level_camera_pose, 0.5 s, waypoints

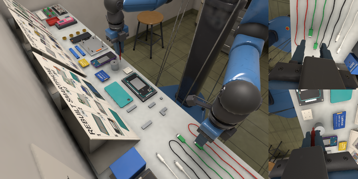R -85 477 630, 0 100 0, -78 0 -63, 13. L 222 503 199, 0 100 0, -78 0 -62, 43. Base. Camera 605, -2 78 63, 100 2 0
R479619408500600500422500437013 L555626300500600500422500438043 B500500500

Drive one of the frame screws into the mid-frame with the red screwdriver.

R487624404500600500471500404000
